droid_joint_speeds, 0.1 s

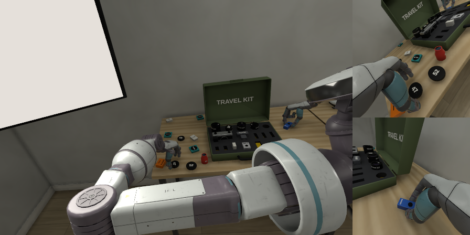R joints 83 64 -53 97 97 -55 -1, 745 -317 825, -17 34 -92, 88 47 1, 14, tips 21 33 153, 23 80 155, 9 56 78. L joints 63 95 -44 115 96 -37 -14, 604 475 844, 3 -2 -100, -85 52 -3, 77, tips 22 -10 153, 34 -107 155, 9 -107 155. Torso joints 346. Base. Camera -223 477 1601, 86 -6 -51, -15 -98 -14

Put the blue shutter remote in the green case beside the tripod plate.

[0.09, 0.02, 0.00, 0.06, -0.10, -0.10, 0.11, 0.86, -0.002, -0.029, 0.000, 0.000, 0.040, 0.002, 0.000, 0.000, 0.000, 0.00, 0.00, 0.00, 0.00, 0.01, 0.01, -0.01, 0.35, 0.000, 0.000, 0.000, 0.000, 0.000, 0.000, 0.000, 0.000, 0.000, 0.000, 0.000, 0.000, 0.00]
